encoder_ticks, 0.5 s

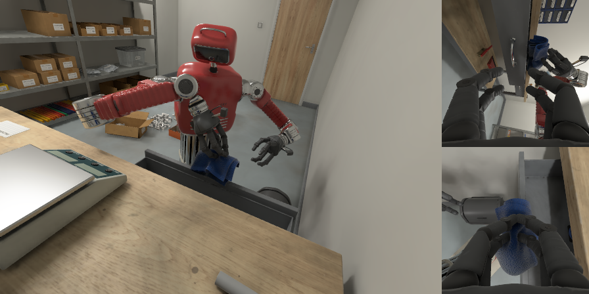R joints 104 48 -65 119 -95 79 -64, 561 -106 197, 41 41 -82, 72 -70 1, 0, tips 18 -2 147, 18 7 148, -18 9 144, -18 -14 147. L joints 22 52 -14 132 -80 40 -41, 474 105 99, 35 -92 -17, 5 -16 99, 41, tips 18 28 146, 18 -28 147, -18 -28 147, -18 28 147. Torso joints 197. Camera 1092 -345 578, -78 35 -52, 34 93 12
3237,2590,1303,3407,965,2950,1324,0,18,-2,147,18,7,148,-18,9,144,-18,-14,147,2300,2635,1888,3548,1140,2504,1577,41,18,28,146,18,-28,147,-18,-28,147,-18,28,147,197

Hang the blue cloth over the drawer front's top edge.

3204,2608,1294,3399,944,2924,1292,0,18,25,129,18,-33,119,-18,-22,125,-18,23,124,2300,2635,1888,3548,1140,2504,1577,40,18,28,146,18,-29,147,-18,-29,147,-18,28,147,197
